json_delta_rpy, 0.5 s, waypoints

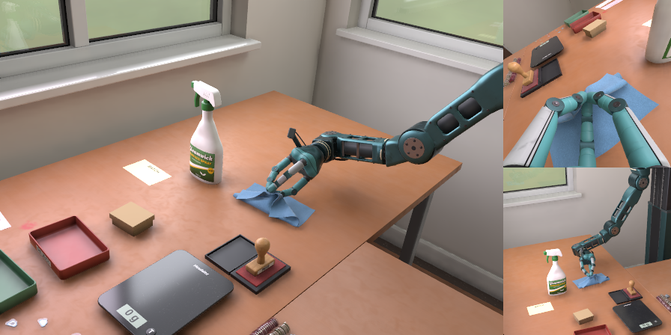R 519 251 49, 20 87 -45, 52 -48 -71, 0, tips 0 -8 154, 5 3 153, -10 6 153. Camera -121 1094 703, 56 -66 -49, -73 -68 7

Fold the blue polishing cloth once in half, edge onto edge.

{"arm": {"position": {"x": 0.6, "y": -22.2, "z": -14.5}, "rotation": {"roll": -6.1, "pitch": -0.3, "yaw": 0.0}, "thumb": {"thumb_x": 0.0, "thumb_y": 9.0, "thumb_z": -4.4}, "index": {"index_x": -8.5, "index_y": -4.8, "index_z": -4.9}, "middle": {"middle_x": 8.5, "middle_y": -5.0, "middle_z": -4.8}}}
